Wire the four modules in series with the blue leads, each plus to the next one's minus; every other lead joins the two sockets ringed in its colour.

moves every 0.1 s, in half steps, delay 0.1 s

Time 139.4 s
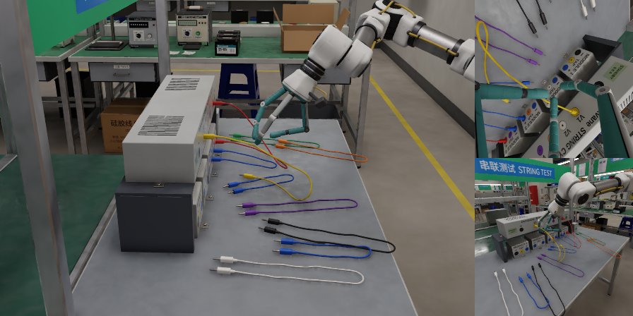C523 R514627562443582492419443488024t500484668i517510699m483510699e609560642

R486634500e476572499
R486636500498500500500e476576497
R486634500e478574496
R488632501e481574494
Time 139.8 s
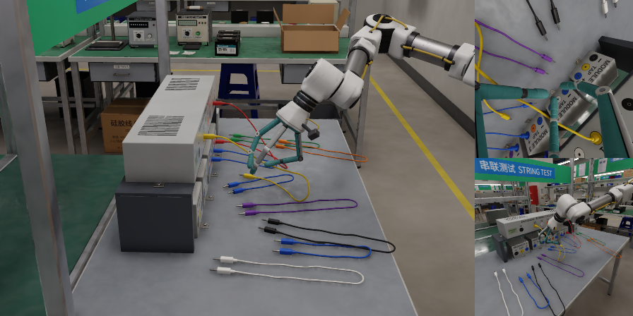C523 R511648562444582491418443488024t500484668i517510699m483510699e605571641

R492618499e483566492
R496602500
R500576498
R502554498
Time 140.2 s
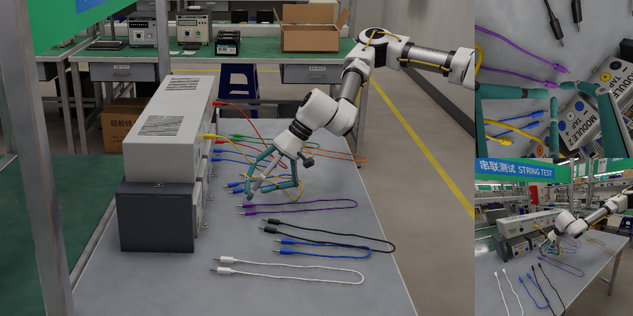C523 R510666562444582491419443488024t500484668i517510699m483510699e603580640

R502530498
R502514498
hold
hold
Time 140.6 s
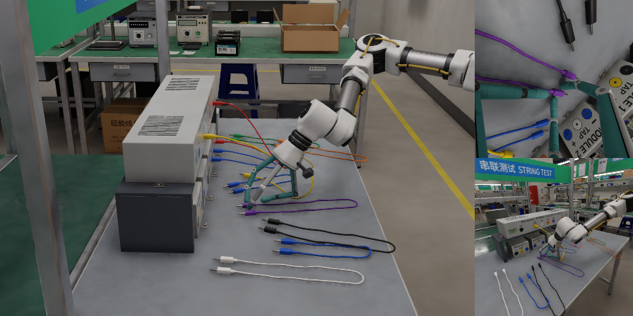C523 R510669562444582491419443488024t500484668i517510699m483510699e602583640

hold
hold
Ri488493496m512493496
hold
Ri489493496m511493496
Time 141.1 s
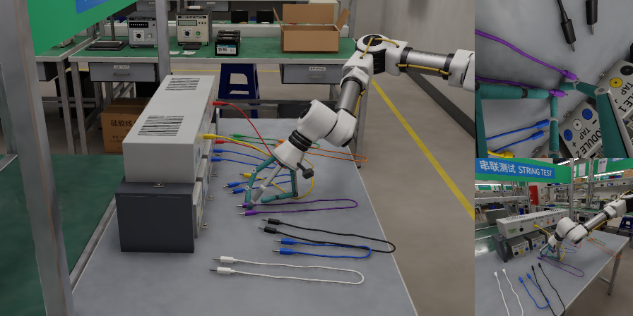C523 R510669562444582491419443488014t500484668i510505697m489506697e602583640

Ri488494495m511493495
Rm512494495
Ri489496496m511496496
Ri489498497
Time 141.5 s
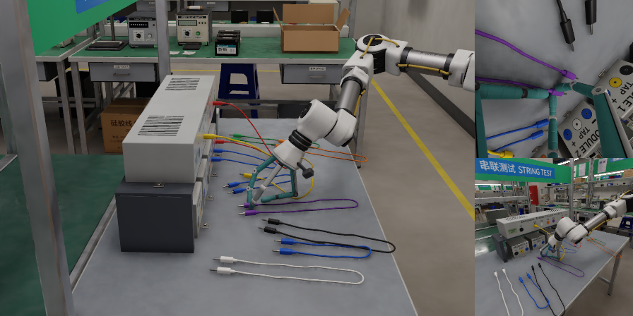C523 R510669562444582491419443488012t500484668i510503696m489503696e602583640

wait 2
R505492491
R508484483
R512470467
R515456455m512498496
R520444446
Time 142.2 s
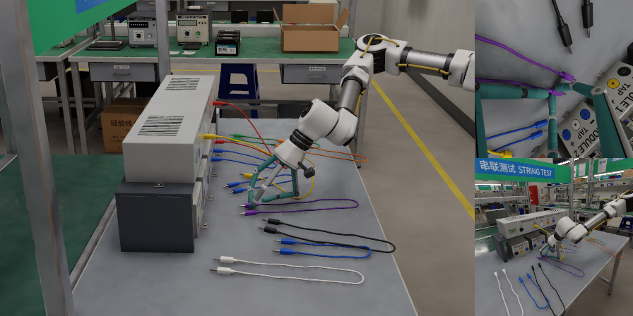C523 R511667559444582491419443488012t500484668i509503696m489503696e601581638

R525436438e485466472
R525426438500502500500e485456468
R527420441e489450471
R525412453
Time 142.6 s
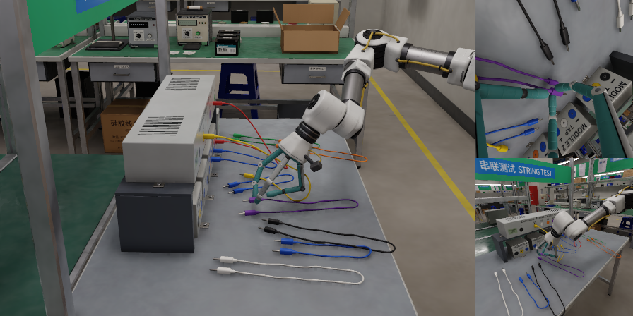C523 R514656550444582491419443489012t500484668i509503696m489503696e599575634

R526408465502504500500
R525402477
R522400486502504500500e511446495
R521398494500504500500e516442500
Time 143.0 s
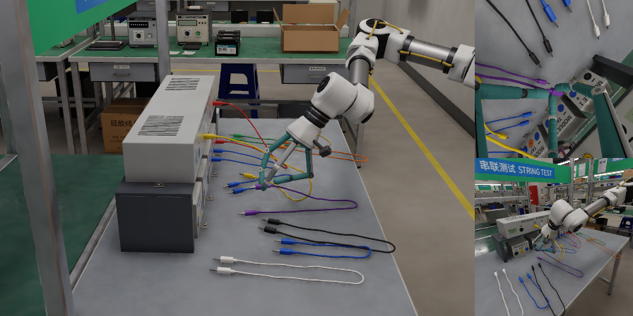C523 R517643546443582493419443489012t500484668i510503696m489503696e600567632

R520398500500504500500
R521398506500504500500
R525402513500504500500
R529410529500506498500
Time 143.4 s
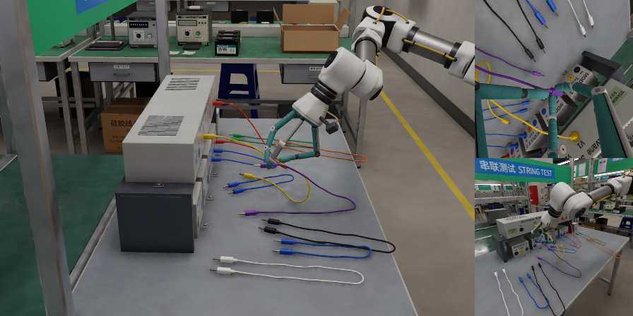C523 R520628546443582494419443491012t500484668i510503696m489503696e603559633

R531422546500506500500
R535440564500506500500e549474550
R536456576502506500500e555486564
R537470585e557500569
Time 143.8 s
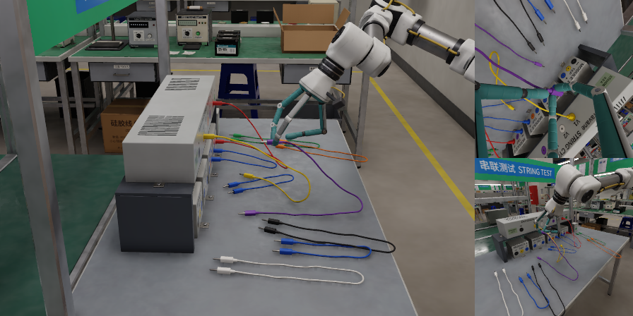C523 R525617553443582495418443494012t500484668i510503697m489503696e610554640

R536482589502506498500e559508571
R536486591500506498500e562516573
R536488591500506500500e567516572
R538486591500506500500
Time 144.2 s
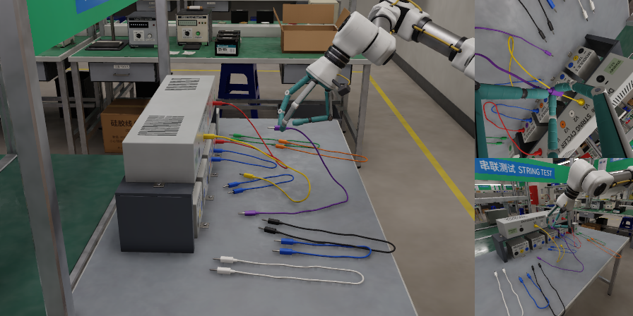C523 R530614567443582497418443496012t500484668i510503697m489503696e619555650

R536488591502506500500
R534488592502506500500
R532490592502506500500
R526492595
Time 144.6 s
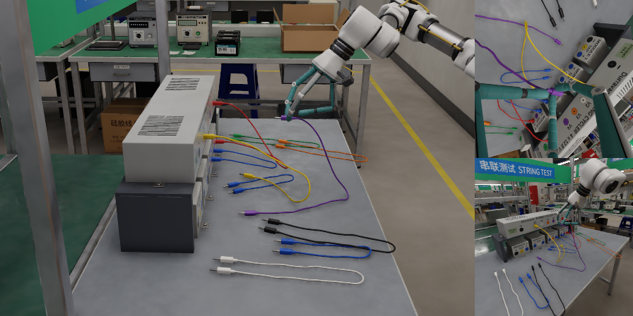C523 R536612584443582499418443498012t500484668i510503697m489503696e630559660

R520494595500506498500e569530552
R512496596500506498500e567530548
R503498597500506500500e562532541
R497500598502506500500e558534539
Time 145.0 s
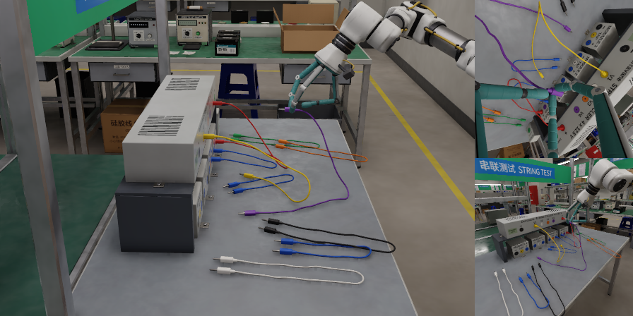C523 R538612597443582500418443501012t500484668i510503697m489503696e640563667

R493502598e551534532
R489504597502504500500e551530530
R487504597502504500500
R487504597
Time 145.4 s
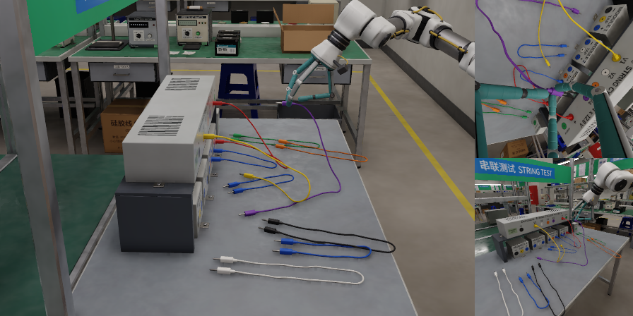C523 R536612613443582502418443502012t500484668i510503697m489503696e647568672

R487504597500504500500
R487504597
R485504597
R478504594
